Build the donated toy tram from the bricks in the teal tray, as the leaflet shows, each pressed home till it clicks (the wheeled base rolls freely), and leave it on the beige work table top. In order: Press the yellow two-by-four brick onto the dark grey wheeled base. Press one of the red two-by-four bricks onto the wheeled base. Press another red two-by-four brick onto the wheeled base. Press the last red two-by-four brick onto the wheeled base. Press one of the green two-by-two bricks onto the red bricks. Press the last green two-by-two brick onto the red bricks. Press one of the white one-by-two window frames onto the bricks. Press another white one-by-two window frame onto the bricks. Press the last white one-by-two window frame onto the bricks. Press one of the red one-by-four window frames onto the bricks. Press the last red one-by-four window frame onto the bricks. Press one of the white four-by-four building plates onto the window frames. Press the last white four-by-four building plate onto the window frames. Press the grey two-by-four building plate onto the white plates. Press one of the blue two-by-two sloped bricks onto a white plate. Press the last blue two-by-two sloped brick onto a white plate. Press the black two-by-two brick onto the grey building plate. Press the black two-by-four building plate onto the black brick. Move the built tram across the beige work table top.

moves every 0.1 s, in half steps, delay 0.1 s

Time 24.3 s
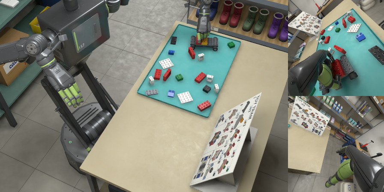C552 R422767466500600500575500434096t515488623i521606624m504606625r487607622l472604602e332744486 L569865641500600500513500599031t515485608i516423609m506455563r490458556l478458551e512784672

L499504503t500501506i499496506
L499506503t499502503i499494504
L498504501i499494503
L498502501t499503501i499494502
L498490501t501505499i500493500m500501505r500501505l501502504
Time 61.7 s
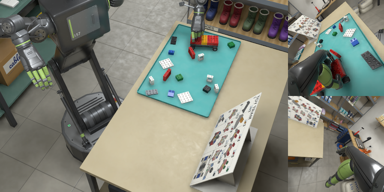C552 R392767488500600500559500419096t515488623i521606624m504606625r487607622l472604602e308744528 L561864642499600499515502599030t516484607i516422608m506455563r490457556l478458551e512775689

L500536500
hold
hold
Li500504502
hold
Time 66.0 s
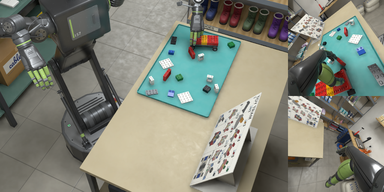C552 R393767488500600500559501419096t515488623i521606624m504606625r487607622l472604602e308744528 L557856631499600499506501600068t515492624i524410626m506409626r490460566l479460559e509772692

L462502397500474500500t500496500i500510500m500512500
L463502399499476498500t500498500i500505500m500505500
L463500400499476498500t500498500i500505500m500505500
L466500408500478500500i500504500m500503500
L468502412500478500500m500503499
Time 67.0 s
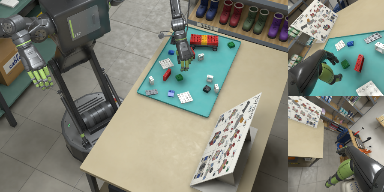C552 R393767488500600500559501419096t515488623i521606624m504606625r487607622l472604602e308744528 L538859581499600500465500594038t515480625i524427626m506427625r490460566l479460559e523783674

L492536482500496500500
L498524496500498500500
L498508501
hold
hold
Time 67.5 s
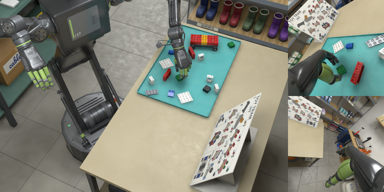C552 R393767488500600500559501419096t515488623i521606624m504606625r487607622l472604602e308744528 L537865575500600500461500592038t515480625i524427626m506427625r490460566l479460559e526789669

hold
hold
L502498504
hold
hold
hold
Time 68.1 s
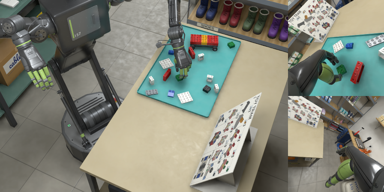C552 R393767488500600500559501419096t515488623i521606624m504606625r487607622l472604602e308744528 L537865575500600500461500592038t515480625i524427626m506427625r490460566l479460559e526789669

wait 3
L498510501500498500500
L496520502500496500500
L496524502
L498522501t500494500i500506500m500506500
L500514500t500489500m500511500
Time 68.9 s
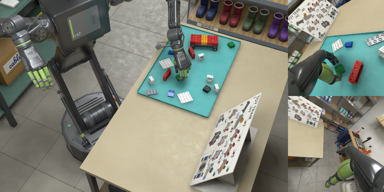C552 R393767488500600500559501419096t515488623i521606624m504606625r487607622l472604602e308744528 L536869575500600500459500591038t515480625i524427626m506427625r490460566l479460559e526790668

L500504500t500493500i500506500m500505500
Lt500500499i500504500m501500500
Lt501487496i499507498m500506497r500500499l500500499
Lt502475492i498512496m500512495r500500497l500500497
Lt504466487i498516494m499516493l501500497
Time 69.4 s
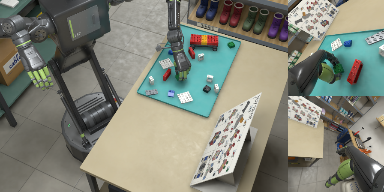C552 R393767488500600500559501419096t515488623i521606624m504606625r487607622l472604602e308744528 L536871575500600500459500591028t515476624i524433626m506432626r490460566l479460559e526791667

L499494503t504467488r500500497
L499486503r500500497l501499498
L504468509499496498500r500500497l500500498
L512452523500490500500r500500497l500500498
L522456549500478500500r500500497l500500498
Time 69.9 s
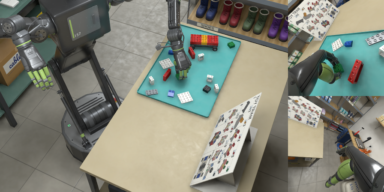C552 R393767488500600501559501419096t515488623i521606624m504606625r487607622l472604602e308744528 L537868576500600500458500591026t515474624i524433625m506433625r490460561l479460555e526789669

L532470571500468500500
L537480584500464500500t504469489i498515495r500499498l500499498
L539482584500464500500
L539484584500462500500
L538484582500462500500t503470489m499514494r499499498l500499499
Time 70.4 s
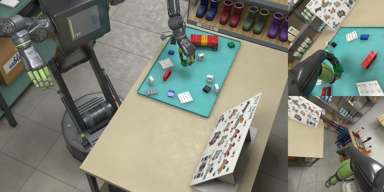C552 R393767488500600500559501419096t515488623i521606624m504606625r487607622l472604602e308744528 L546860594500600500435500576026t515474624i524433625m506433625r490459558l479459552e520776680

L539484584502464499500
L538484582502464499500
L539484584500464500500m500514495r500498499
L539482584500462500500
L538484582500462500500e473478520
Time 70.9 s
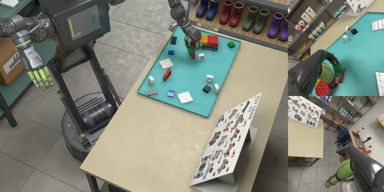C552 R393767488500600500559501419096t515488623i521606624m504606625r487607622l472604602e308744528 L556856616500600500413500550026t515474624i524433625m506433625r490458556l478458551e512764687

L538484582502464499500e473482520
L536484578502466499500
L535488574500468500500t504471490i498514496
L524502553500476500500
L513514531502486499500
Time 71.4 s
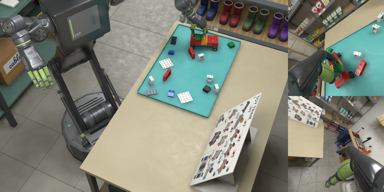C552 R393767488500600500559501419096t515488623i521606624m504606625r487607622l472604602e308744528 L567853637500600500402500519026t515474624i524433625m506433625r490457556l478458551e505759691

L506512510502494499500t503472490
hold
hold
hold
hold
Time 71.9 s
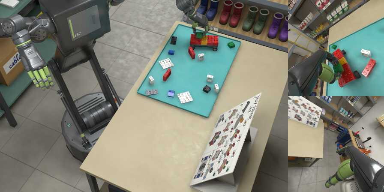C552 R393767488500600500559501419096t515488623i521606624m504606625r487607622l472604602e308744528 L569855641500600500401500512026t515474624i524433625m506433625r490457556l478458551e506760691

hold
hold
L499498498
hold
hold
L497498499
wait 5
L501504497498500501500
L501508497
L499510498
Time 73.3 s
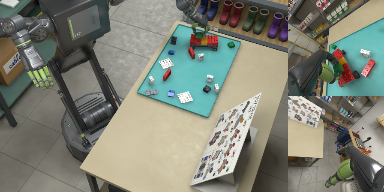C552 R393767488500600500559501419096t515488623i521606624m504606625r487607622l472604602e308744528 L569855641500600500401500512026t515474624i524433625m506433625r490457556l478458551e506760691

L499508498
L498506496
L498502496
L499502498
hold
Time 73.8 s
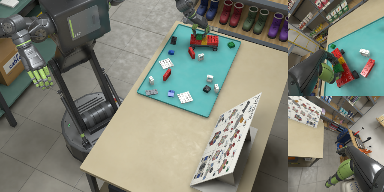C552 R393767488500600500559501419096t515488623i521606624m504606625r487607622l472604602e308744528 L569858641500600500401500512026t515474624i524433625m506433625r490457556l478458551e507761691

L497508499
L498514501
L498520501
L500522500
hold
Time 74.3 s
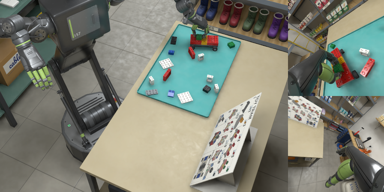C552 R392767488500600500559500419096t515488623i521606624m504606625r487607622l472604602e308744528 L569859641500600499401501512026t515474624i524433625m506433625r490457556l478458551e508762691

L498520501
Lt503469489i498516495m499515494
hold
Lt503474491i498513496m499512495
L498514501t501490498i499505499m500505499
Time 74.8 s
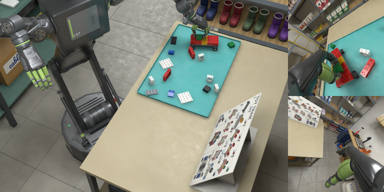C552 R392767488500600500559500419096t515488623i521606624m504606625r487607622l472604602e308744528 L569859640501600499401501512025t515474624i524433625m506433625r490457556l478458551e508763691

L498508501t500501500i500499500m500499500
R504498500 L500504500t500503500i500497500m501497500
L500498500t500504500i500495500m500495500
L500494500t500504500i500494500m500494500r500501502l500500502
L498490501m500496500r500502506l500502505
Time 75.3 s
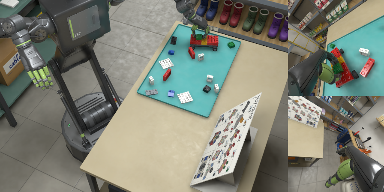C552 R393767488500600500559501419096t515488623i521606624m504606625r487607622l472604602e308744528 L569859640499600499401500512032t515477624i523430625m506430625r490457556l478458551e508762691

L498478501i500498500r500501504l500501503
L502464499r500501503l501502505
L529464497500492500500t501500500i500501500r500502504
L562474494500480500500
L591490491500472500500r500501503l500500502
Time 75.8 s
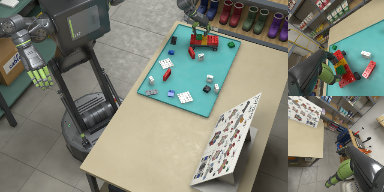C552 R392767488500600500559500419096t515488623i521606624m504606625r487607622l472604602e308744528 L571853641500600500401500510039t515480624i523426625m506426625r490460562l479461557e507760691

L608498490502466499500
L615502490502464499500r500499501
L615504490499464498500r500499501
L606508491499466498500
L594512492501470497500r500500501
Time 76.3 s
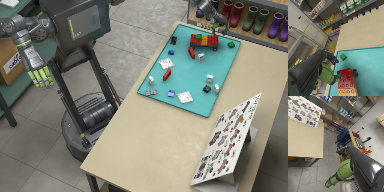C552 R393767488500600500559501419096t515488623i521606624m504606625r487607622l472604602e308744528 L599853638499600499402499480039t515480624i523427625m506426625r490460565l478461559e520776680

L573526494501476497500
L548540495501482497500
L527546497503490497500
L513544499
L503528503
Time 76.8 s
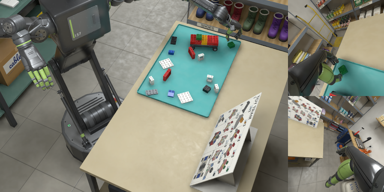C552 R393767488500600500559501419096t515488623i521606624m504606625r487607622l472604602e308744528 L616862636499600499408499462039t515480624i523427625m506426625r490460566l478461559e528792663

hold
hold
hold
hold
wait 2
L498494501
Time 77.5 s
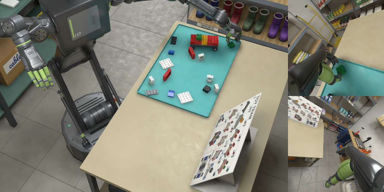C552 R393767488500600500559501419096t515488623i521606624m504606625r487607622l472604602e308744528 L617866636500600500408500462039t515480624i523427625m506426625r490460566l478461559e528794661

hold
hold
hold
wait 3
L494510500500498500500
L492522501500496500500
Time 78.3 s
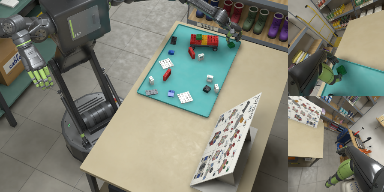C552 R393767488500600500559501419096t515488623i521606624m504606625r487607622l472604602e308744528 L617865636500600500408500461039t515480624i523427625m506426625r490460566l478461559e528794661

L494526500
L498520501t500495500i500506500m500505500
L498512501t500489500i500511500m500511500
L498504501t500497500i500501500m500501500
Lt501488497i499505498m500504498r500499498l501500499
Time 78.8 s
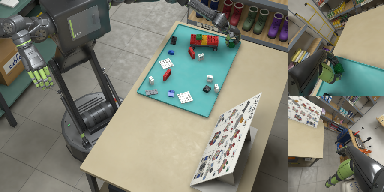C552 R393767488500600500559501419096t515488623i521606624m504606625r487607622l472604602e308744528 L617871637500600500408500460028t515476625i524433626m506432625r490460566l478461559e528797659

Lt502476492i499510496m499509496r500500497l501500497
L498496501t503470489i498515495m499514495
Lr500500497
L498492501t503471490i498517496m500515495r500500497l500500498
L497486499m500514495l500500498
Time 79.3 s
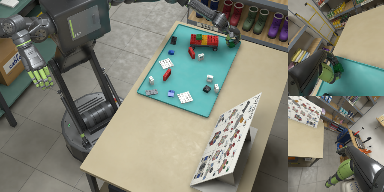C552 R393767488500600500559501419096t515488623i521606624m504606625r487607622l472604602e308744528 L616871637500600500408500460026t516473624i523432625m506432624r490460562l479461556e528797659

L497464499t502471489i499516495r500500497l501499498
L492442501500502500500l501499498
L473430503500512500500
L452428505500522500500r500499497l500500498
L436448507500530500500
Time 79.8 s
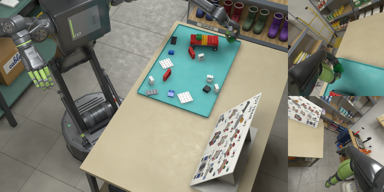C552 R393767488499600501559501419096t515488623i521606624m504606625r487607622l472604602e308744528 L613859637501600500406501465026t515473624i524433625m507432625r491460559l479460553e527791665

L426472504498534501500
L422488504499536503500t504471489r499499499l500499499
L422492504501536502500e462440548
L424492503499534503500
L428494504499532503500r500498499l500499499
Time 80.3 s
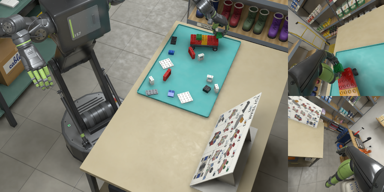C552 R393767488500600500559501419096t515488623i521606624m504606625r487607622l472604602e308744528 L594853638501600501400501496026t515473624i524433625m507432624r490459557l479459551e518773682

L446506505501524502500
L468514502498516501500
L485512500
L496504500
L499498498501500502500
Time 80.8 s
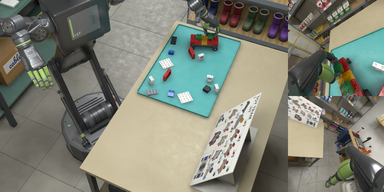C552 R393767488500600500559501419096t515488623i521606624m504606625r487607622l472604602e308744528 L584855639500600499401500512026t515473624i524433625m507432624r490457556l478458551e513765687

hold
hold
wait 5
L500500500
hold
hold
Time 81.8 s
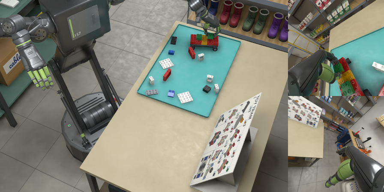C552 R393767488500600500559501419096t515488623i521606624m504606625r487607622l472604602e308744528 L584855639499600500401499512026t515473624i524433625m507432624r490457556l478458551e513766686

hold
L499504498501496497500
L499508498503494497500
L499510498
L500508500500498500500
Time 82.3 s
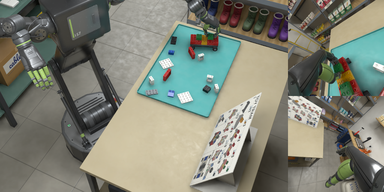C552 R393767488500600500559501419096t515488623i521606624m504606625r487607622l472604602e308744528 L585857639501600501400501509026t515473624i524433625m507432624r490457556l478458551e513767686

L499506503
L499502503
L498504501
L498504501
L498510501
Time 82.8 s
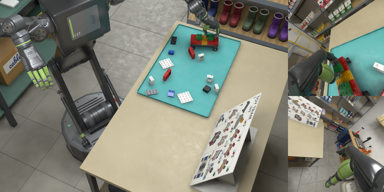C552 R392767488500600500559501419096t515488623i521606624m504606625r487607622l472604602e308744528 L585858639501600501400501509026t516473624i524433625m507432624r490457556l478458551e514767686

L497516499
L497520499
L500522500
hold
L497522499
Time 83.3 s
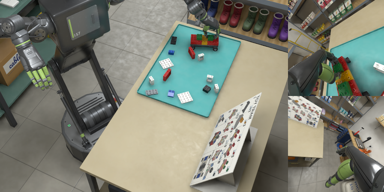C552 R392767488500600500559500419096t515488623i521606624m504606625r487607622l472604602e308744528 L585859639502600500400502509026t515473624i524433625m507432624r490457556l478458551e514768685

hold
hold
hold
L498514501t501484496i499507498m499507498
L498508501t500499500i500501500m500501500
L500504500t500502500i500498500m500498500
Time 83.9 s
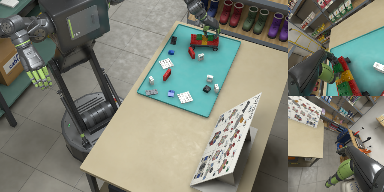C552 R392767488500600500559500419096t515488623i521606624m504606625r487607622l472604602e308744528 L585859639501600500400501509026t515473624i524433625m507432624r490457556l478458551e514768685

L500500500t500504500i500496500m500496500
L500496500i500496500m500496500
L497490499
L497476499t500503500r500502504l500502503
L498464494t500496501i500503501m500503501r500503510l501503509
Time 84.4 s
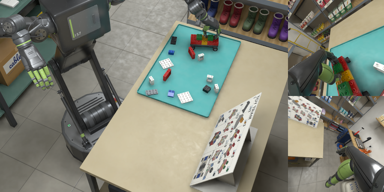C552 R393767488500600500559501419096t515488623i521606624m504606625r487607622l472604602e308744528 L585859639500600501400500509035t515477624i524428625m507428624r490457556l478458551e514768685

L499464466500498500500
L499474434500496500500i500504500m500504500
L500490405500494500500t500499500i500502500m500502500r500500502
L500502390500492500500t500494498i499504499m500503499
L500508383500492500500t500498500i500502500m500503500
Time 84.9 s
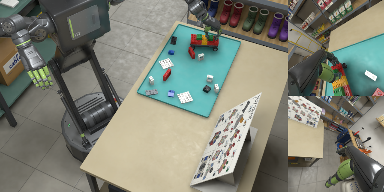C552 R392767488500600500559500419096t515488623i521606624m504606625r487607622l472604602e308744528 L584852627501600501400501506027t515474625i524432625m507431625r490460566l479461559e517771683

L498508386500492500500t500495499i500502500m500502500
L498508386500492500500t501491498i500504499m500503499r500500497l500500498
L498508384500492500500t500502500i500501500m500501500r500500501l500501500
L498506384499492498500t500504501i500499500m500500501r500500501l500500501
L498506384499492498500m500499501l500500501
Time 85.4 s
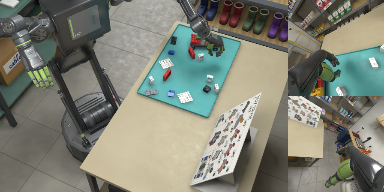C552 R393767488500600500559501419096t515488623i521606624m504606625r487607622l472604602e308744528 L584855596500600501400500498015t516466623i524436625m507435624r490460565l479461558e528790664

L497508387500492500500e519544393
L497508387500492500500
L497506389499492498500
L497508393499492498500
L499514418499494498500
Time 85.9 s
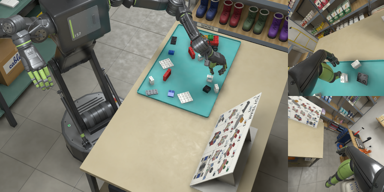C552 R393767488500600500558501419096t515488623i521606624m504606625r487607622l472604602e308744528 L584857565499600500400499491023t515472624i524434625m507434625r490460566l479461560e531802635

L498518449499496498500
L498512479
L498502496
hold
hold
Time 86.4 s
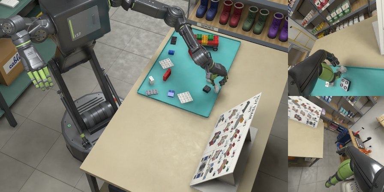C552 R392767488500600501559501419096t515488623i521606624m504606625r487607622l472604602e308744528 L583860552500600500401500487023t515472624i524434625m507434625r490460566l479461560e529805621

hold
hold
hold
L499500503
hold
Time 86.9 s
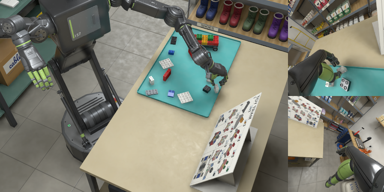C552 R393767488500600501559501419096t515488623i521606624m504606625r487607622l472604602e308744528 L583861552500600500401500487023t515472624i524434625m507434625r490460566l479461560e529805621

hold
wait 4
L501508502500498500500
L501518502500496500500
L499520503
L498516501t500494500i500504500m500505500
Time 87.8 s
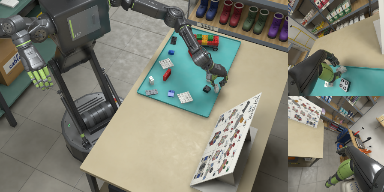C552 R393767488500600501559501419096t515488623i521606624m504606625r487607622l472604602e308744528 L584863552500600500401500486023t515472624i524434625m507434625r490460566l479461560e529806620

L499510503
L499504503i500504500m500505500
Lt500495500i500504500m500505500
Lt500501500i500504500m500501500
Lt500498499i500501500m500501499
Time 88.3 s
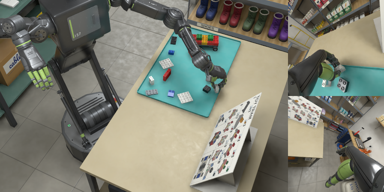C552 R393767488500600501559501419096t515488623i521606624m504606625r487607622l472604602e308744528 L584866552500600500401500485013t515467625i524438625m507439626r490460566l479461560e528808620

L498498501t500490497i499503499m499504498r500500499l500500499
L500494500t501482494i499505498m499508497r500500497l501500497
L500490500t502479493i498508497m499510496
L499486503i498509497r500500497l501499497
L498480505500502500500m500511495r500500497l501500497
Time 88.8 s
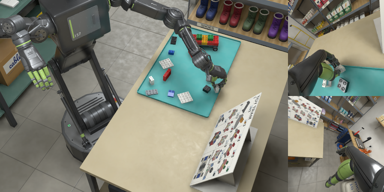C552 R393767488500600501559501419096t515488623i521606624m504606625r487607622l472604602e308744528 L584865552500600500401500485011t515465624i524439625m506440625r490460564l479461557e528807620

L500456515500508500500r500500497l500500498
L501436534500518500500i499510497r500500497l500500498
L501446565500534500500e517462599
L501466592499550503500r500499497l500499498
L500480606499556503500
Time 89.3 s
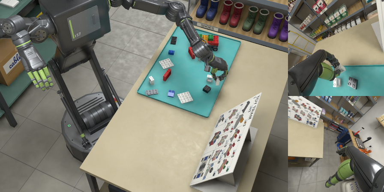C552 R393768488500600501559501419096t515488623i521606624m504606625r487607622l472604602e308744528 L584854559501600500400501499010t515465624i523440625m507440625r490460560l479460554e532802632

L500484606499558503500
L500486604501558502500r499499498l500499499
L499484602500558500500
L498484600498556501500
L500484600499556503500r500498499l500499499
